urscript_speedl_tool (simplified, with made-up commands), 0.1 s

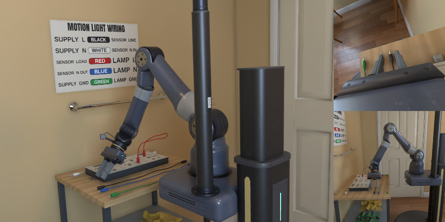R -293 457 1350, -51 74 -45, -66 1 75, 33. Base. Camera 516, -1 15 99, 100 4 0

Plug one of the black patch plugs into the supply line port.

speedl(in_tool([-0.033, -0.001, 0.034, 0.00, 0.00, 0.00]), a=5)
rq_move(180)
set_base([0.000, 0.000, 0.00])
